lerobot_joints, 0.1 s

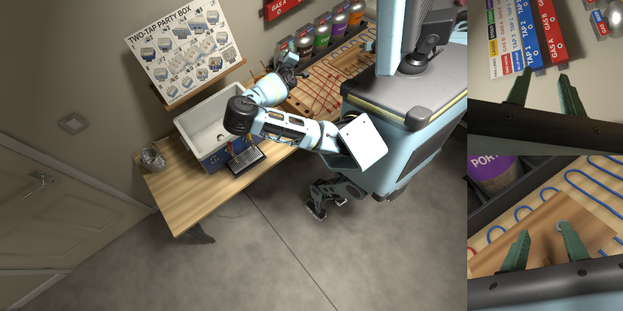R joints 79 79 -102 99 7 -43 -76, 494 -576 97, 71 -39 -59, -49 -87 -1, 45. L joints 134 47 -128 132 -25 -40 -171, 490 68 427, 73 -69 0, 34 36 -87, 38. Torso joints 495. Base. Camera -141 659 1079, 46 -14 -87, -55 -82 -16
{"right_j1.pos": 79.4, "right_j2.pos": 79.0, "right_j3.pos": -102.1, "right_j4.pos": 99.4, "right_j5.pos": 6.9, "right_j6.pos": -43.3, "right_j7.pos": -76.0, "right_grip.pos": 41, "left_j1.pos": 134.0, "left_j2.pos": 46.8, "left_j3.pos": -127.7, "left_j4.pos": 131.5, "left_j5.pos": -24.7, "left_j6.pos": -39.7, "left_j7.pos": -170.8, "left_grip.pos": 34, "t1.pos": 495.3, "forward.pos": 0.0, "left.pos": 0.0, "turn_left.pos": 0.0}

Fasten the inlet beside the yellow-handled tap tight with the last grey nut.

{"right_j1.pos": 73.9, "right_j2.pos": 76.4, "right_j3.pos": -101.1, "right_j4.pos": 90.8, "right_j5.pos": -7.4, "right_j6.pos": -39.7, "right_j7.pos": -63.7, "right_grip.pos": 41, "left_j1.pos": 134.0, "left_j2.pos": 46.9, "left_j3.pos": -127.7, "left_j4.pos": 131.5, "left_j5.pos": -24.8, "left_j6.pos": -39.6, "left_j7.pos": -170.8, "left_grip.pos": 35, "t1.pos": 495.4, "forward.pos": -0.1, "left.pos": 0.1, "turn_left.pos": 0.0}
